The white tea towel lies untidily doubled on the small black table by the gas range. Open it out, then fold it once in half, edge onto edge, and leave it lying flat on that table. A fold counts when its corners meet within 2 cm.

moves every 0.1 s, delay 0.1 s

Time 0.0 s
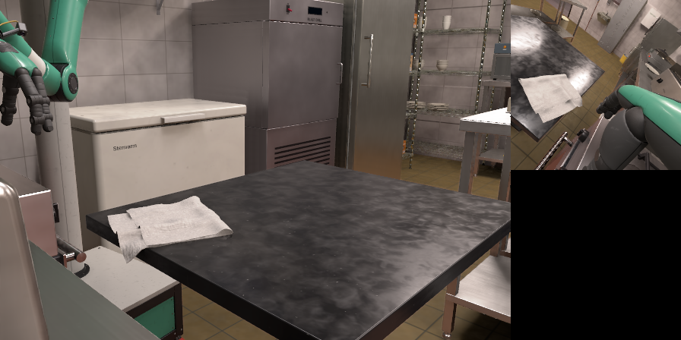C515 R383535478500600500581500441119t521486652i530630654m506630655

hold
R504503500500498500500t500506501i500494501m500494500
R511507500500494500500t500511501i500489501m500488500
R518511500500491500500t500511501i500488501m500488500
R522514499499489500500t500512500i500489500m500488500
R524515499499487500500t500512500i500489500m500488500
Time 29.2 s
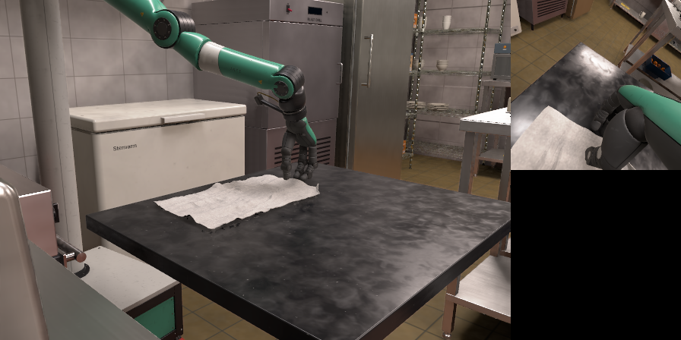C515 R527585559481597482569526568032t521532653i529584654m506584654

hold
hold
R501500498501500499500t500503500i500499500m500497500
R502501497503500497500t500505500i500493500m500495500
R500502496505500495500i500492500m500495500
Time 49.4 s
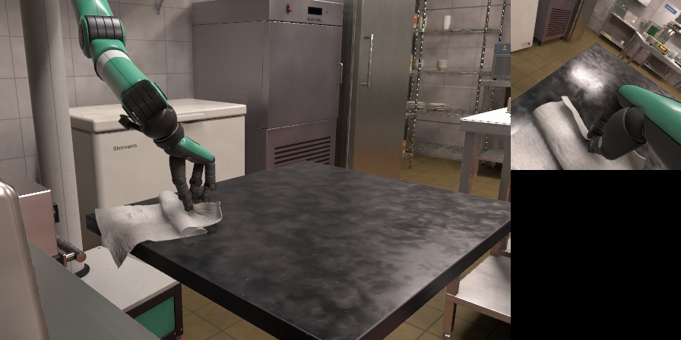C515 R464583496500600500571500570000t521546655i530562655m506561656

R502499502498501502500
R505497504496503504500
R509496506494504507500
R512495508492505510500
R513495510490505511500
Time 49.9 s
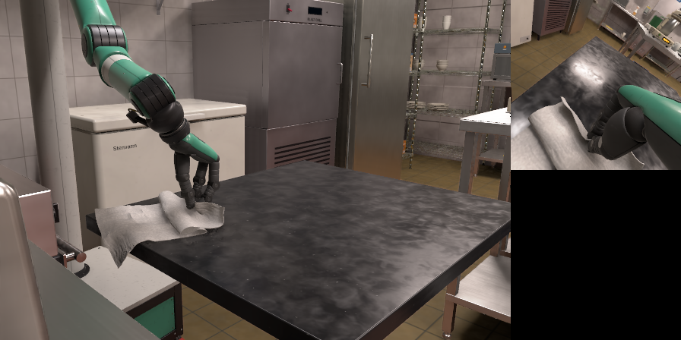C515 R467582497491599493574511566000t521546655i530562655m506561656

R514495510489505511500
R516495511489505512500
R518496514490504512500
R522498518490501512500
R525499522489498512500
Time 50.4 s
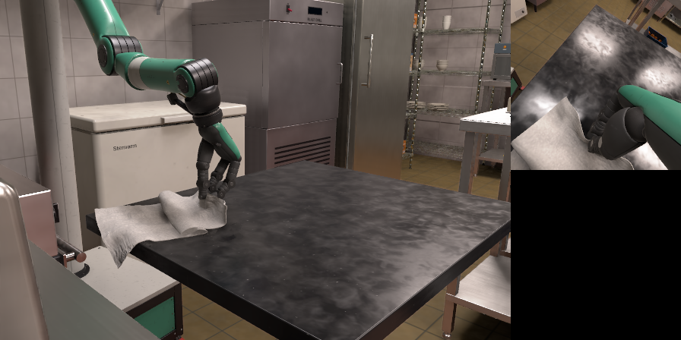C515 R475579503467592476573540555000t521546654i530562655m506561656

R528500526490496512500
R530501529491495510500
R529502532494495507500
R528502534497495504500
R527502535499495501500
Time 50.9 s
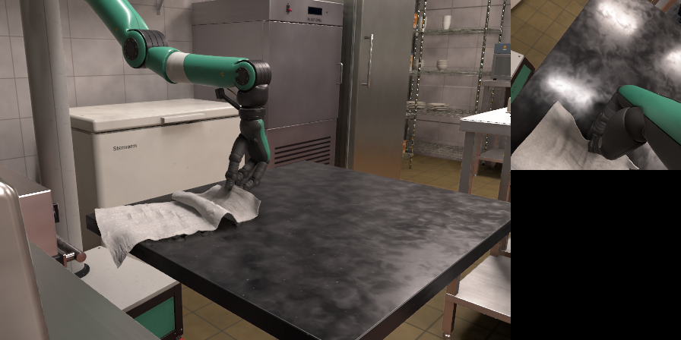C515 R490580518454579460559561552000t521547654i530562655m506561655

R526502536500495499500
R525502536501495499500
R525503535501496499500
R526503535501497498500
R526504535501498496500
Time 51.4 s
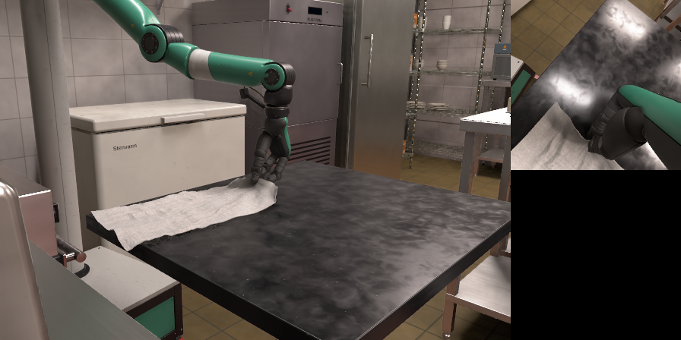C515 R505581538458579456555561557000t521547654i530562655m506561655

R526504534501499495500
R525505534502500495500
R525505532502500495500
R523504529501500495500
R518503523501500496500
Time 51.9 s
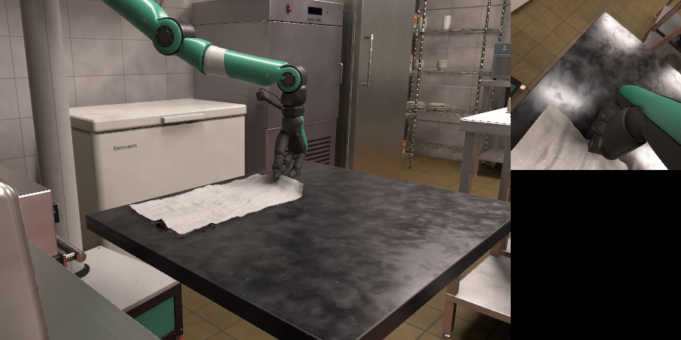C515 R518584555464582457558556559000t521547654i530562655m506561655

R511502515501499497500
R506501507
R501501502501500499500
hold
hold
